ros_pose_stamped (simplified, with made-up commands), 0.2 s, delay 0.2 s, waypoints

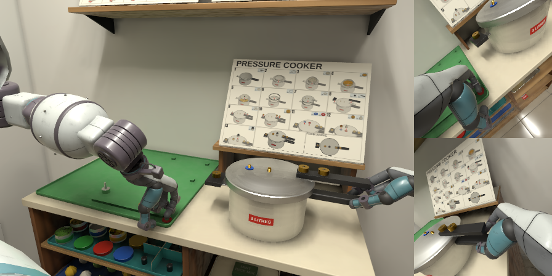R 828 -326 109, -20 80 -57, 97 25 0, 11, tips 22 36 153, 23 80 154, 9 55 78. L 581 88 15, -14 -1 -99, -99 -9 14, 24, tips 24 -27 133, 25 -89 135, 9 -54 93. Base. Camera 137 -352 455, 79 52 -32, 56 -83 1
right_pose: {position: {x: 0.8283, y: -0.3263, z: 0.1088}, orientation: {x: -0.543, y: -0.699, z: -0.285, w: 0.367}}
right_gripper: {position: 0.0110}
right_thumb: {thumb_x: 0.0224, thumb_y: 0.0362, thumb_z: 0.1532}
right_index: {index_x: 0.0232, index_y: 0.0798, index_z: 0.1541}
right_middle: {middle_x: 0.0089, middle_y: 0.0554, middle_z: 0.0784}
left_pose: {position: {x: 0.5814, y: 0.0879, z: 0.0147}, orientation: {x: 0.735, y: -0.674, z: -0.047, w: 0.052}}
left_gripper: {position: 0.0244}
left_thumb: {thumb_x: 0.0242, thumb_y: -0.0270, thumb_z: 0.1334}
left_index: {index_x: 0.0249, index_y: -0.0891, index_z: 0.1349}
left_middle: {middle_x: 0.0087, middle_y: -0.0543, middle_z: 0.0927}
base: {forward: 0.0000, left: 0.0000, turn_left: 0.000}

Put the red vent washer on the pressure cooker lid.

right_pose: {position: {x: 0.8281, y: -0.3258, z: 0.1088}, orientation: {x: -0.539, y: -0.702, z: -0.283, w: 0.369}}
right_gripper: {position: 0.0000}
right_thumb: {thumb_x: 0.0239, thumb_y: 0.0662, thumb_z: 0.1423}
right_index: {index_x: 0.0281, index_y: 0.0502, index_z: 0.1424}
right_middle: {middle_x: 0.0089, middle_y: 0.0555, middle_z: 0.0792}
left_pose: {position: {x: 0.5815, y: 0.0880, z: 0.0077}, orientation: {x: 0.735, y: -0.674, z: -0.052, w: 0.051}}
left_gripper: {position: 0.0251}
left_thumb: {thumb_x: 0.0242, thumb_y: -0.0269, thumb_z: 0.1334}
left_index: {index_x: 0.0245, index_y: -0.0889, index_z: 0.1355}
left_middle: {middle_x: 0.0088, middle_y: -0.0544, middle_z: 0.0915}
base: {forward: 0.0001, left: 0.0000, turn_left: -0.001}
